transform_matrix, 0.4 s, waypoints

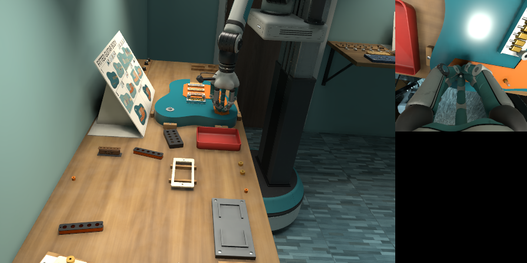R 362 481 60, 0 0 -100, -71 -71 0, 9, tips 0 -12 147, 12 -4 147, 8 11 147, -7 10 147, -13 -4 146. Base. Camera 600 1634 600, -11 -87 -49, -99 9 7
matrix: 0.705 -0.709 0.000 0.362 -0.709 -0.705 -0.001 0.481 0.001 0.001 -1.000 0.060; gripper: 0.009; thumb: 0.000 -0.012 0.147; index: 0.012 -0.004 0.147; middle: 0.008 0.011 0.147; ring: -0.007 0.010 0.147; little: -0.013 -0.004 0.146
base: 0.000 0.000 0.000

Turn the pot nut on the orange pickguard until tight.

matrix: 0.463 -0.886 0.000 0.362 -0.886 -0.463 -0.002 0.481 0.001 0.001 -1.000 0.058; gripper: 0.000; thumb: 0.000 -0.010 0.146; index: 0.005 -0.002 0.148; middle: 0.005 0.007 0.147; little: -0.007 -0.003 0.147
